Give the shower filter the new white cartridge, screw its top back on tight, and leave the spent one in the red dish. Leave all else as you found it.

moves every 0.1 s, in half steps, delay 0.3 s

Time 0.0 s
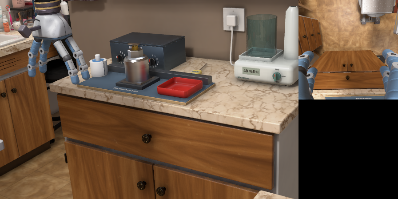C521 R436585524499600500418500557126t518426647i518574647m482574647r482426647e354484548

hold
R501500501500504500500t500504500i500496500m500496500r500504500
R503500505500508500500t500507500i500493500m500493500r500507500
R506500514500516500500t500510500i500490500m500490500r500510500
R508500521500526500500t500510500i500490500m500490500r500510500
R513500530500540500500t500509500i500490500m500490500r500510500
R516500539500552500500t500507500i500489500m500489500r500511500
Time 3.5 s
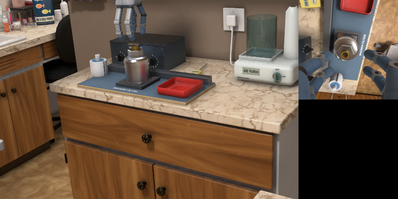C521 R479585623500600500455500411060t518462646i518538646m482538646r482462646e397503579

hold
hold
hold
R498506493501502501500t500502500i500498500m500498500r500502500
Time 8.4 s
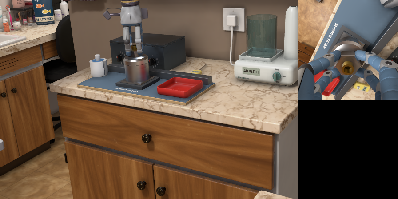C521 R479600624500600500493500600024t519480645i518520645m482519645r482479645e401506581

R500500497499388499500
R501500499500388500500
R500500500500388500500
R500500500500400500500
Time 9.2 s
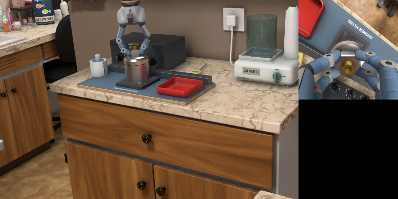C521 R479599624500600500400500490023t519480645i518520645m482519645r482479645e401506581

hold
hold
R500500500500502500500t499516494i501477490m501477490r501524490
R500498500t500501500i500499500m500499500r500501500
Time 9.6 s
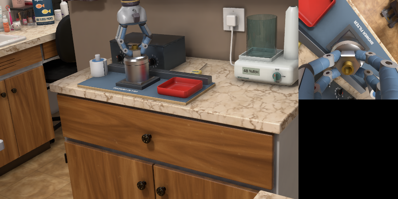C521 R479599624500600500403500474024t519480645i518520645m482519645r482479645e401506581

R500498500500504500500t500499500i500501500m500500501r500500501
R501500499500506500500m500500499r500499500
R501500499500510500500t500500499m500500499
R499500499500516500500t500500499i500501500m500500499r500500499
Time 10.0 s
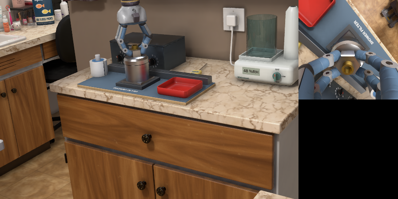C521 R479599624500600500403500475026t519478646i518521645m482521645r482478646e401506581

R499500499500532500500t500496500i500505500m500504500r500496500
R500500500500550500500t500490501i500512501m500511501r500490500
R500500500500576500500t499486501i500513501m500515501r500486500
R500500500500596500500t499491501m500510501r500489501
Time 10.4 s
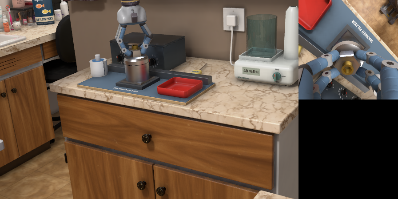C521 R479599623500600500401500485030t519476645i518522645m482522645r482476645e401506581

R500500500500604500500t499497501i500505501r500495501
R501500501501606501500r500500501
R500500500501606501500t500501500
R500500500500608503500
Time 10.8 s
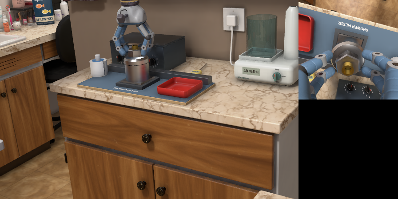C521 R479599623500600500410500543055t518464646i518534646m482535646r482464646e401506581

R500500500499608501500
R500500500500606500500
R500500500500606500500
R500500500501606501500
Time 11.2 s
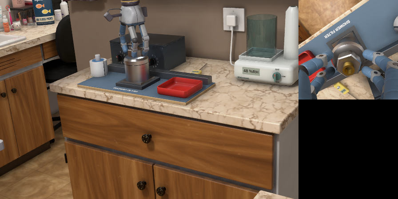C521 R479599623500600500467500594055t518465647i518536647m482535646r482464647e401506581

R500500500501608501500
R500498500500608500500
R500500500500606500500
R500500500500606500500
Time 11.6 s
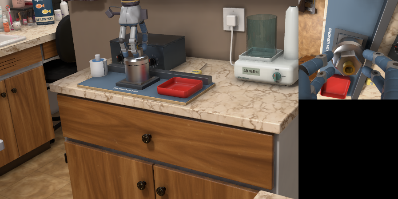C521 R479599623500600500543500590055t518465647i518536647m482535646r482465647e401506581

R500500500500606500500
R500500500501606501500
R500500500501608501500
R500500500500608500500
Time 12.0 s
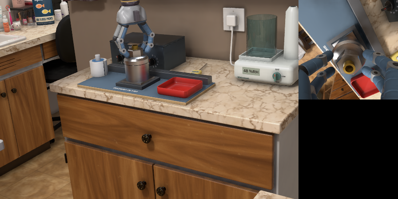C521 R479599623500600500594500533055t518465647i518536647m482535646r482465647e401506581

R500500500500606500500
R500500500500606500500
R500500500501608501500
R499500501501608501500
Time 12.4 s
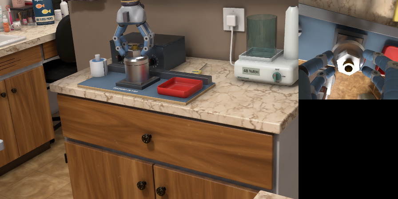C521 R479599623500600500590500456055t518465647i518536647m482535646r482465647e401506581

R500500500500606500500
R500500500499602501500
R500500500499586501500
R500500500500564500500
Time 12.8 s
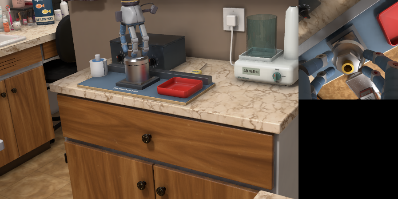C521 R479599623500600501532501405055t518465647i518536647m482535646r482465647e401506581

R500500500500536500500
hold
hold
hold
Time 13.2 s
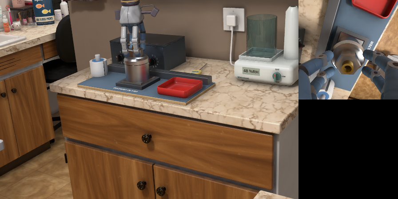C521 R479599624500600500476500403055t518465647i518536647m482535646r482465647e401506582

Rt500503500i500496500m500497500r500504500
Rt500507500i500493500m500493500r500507500
Rt500510500i500490500m500490500r500510500
Rt500511500i500489500m500489500r500511500
Rt500505500i500496500m500496500r500504500
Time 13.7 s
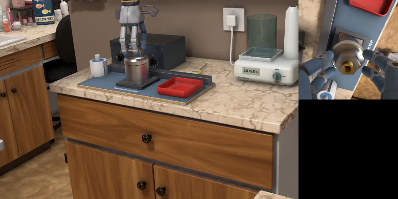C521 R479599623500600500474500403052t518466647i518534647m482534646r482466647e401506582

Rt500509497i500486496m500487497r500514496
Rt500520492i500472488m500473489r500529488
Rt500522491i500470486m500471487r500531486
R500500500500490500500
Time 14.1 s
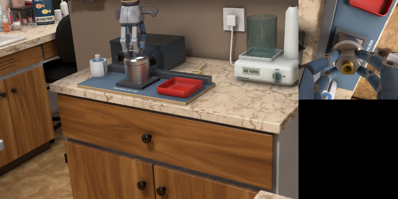C521 R479599624500600500474500403033t518476647i518524647m482525646r482475647e401506582

R500500500500474500500t500520492i500471487m500473488r500529486
R499500499500454500500t500521491i500470486r500530485
R499500499500432500500i500469485m500471486r500532484
R500500500500414500500t499522490i500467484m500470486r500533484
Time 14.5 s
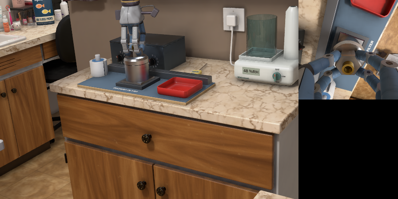C521 R479600624500600500479500402026t519479645i518521645m482520645r482479645e401506582

R500500500500398500500t499525488i500464481m500467483r500536481
R500498500500390500500t499526488i500463480m500466482r500537480
R499498499501388499500
R499498499501388499500t500525488
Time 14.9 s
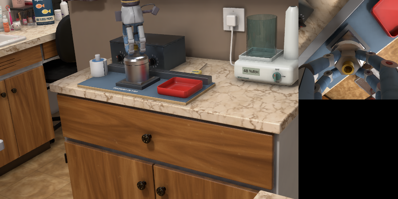C521 R479600624500600500532500405025t519479645i518521645m482519645r482479645e401506582

R500498500500388500500
R500500500499388499500t499524489i500464481m500467483r500535481
R500500500499386499500
R500498500500386500500
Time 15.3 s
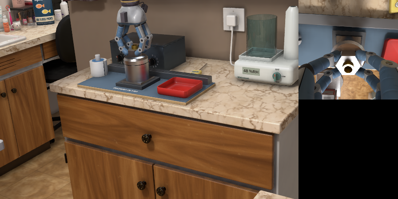C521 R479599623500600500591500459025t519480645i518521645m482519644r482480645e401506581

R500500500500388500500
R499500499500388500500
R499500499500388500500
R500500500500388500500
